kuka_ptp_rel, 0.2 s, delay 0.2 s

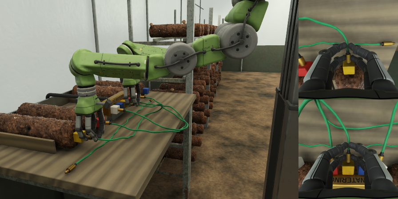R joints -18 27 22 51 133 133 57, 563 -27 67, -8 0 -100, -5 100 1, 0, tips 18 -7 147, 18 7 147, -18 12 146, -18 -11 146. L joints 16 15 46 33 139 119 29, 567 338 55, -3 0 -100, 9 100 0, 1, tips 18 6 147, 18 -10 148, -18 -11 146, -18 12 146. Torso joints 793. Base. Camera 127 979 400, 32 -91 -28, -95 -33 -3

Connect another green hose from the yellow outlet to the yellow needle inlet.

R: PTP_REL {A1 0.11, A2 0.53, A3 -0.31, A4 -0.45, A5 0.21, A6 -0.34, A7 0.10}
L: PTP_REL {A1 -0.03, A2 0.91, A3 -0.71, A4 -0.46, A5 0.19, A6 -0.34, A7 0.22}
L: GRIP(0.0)
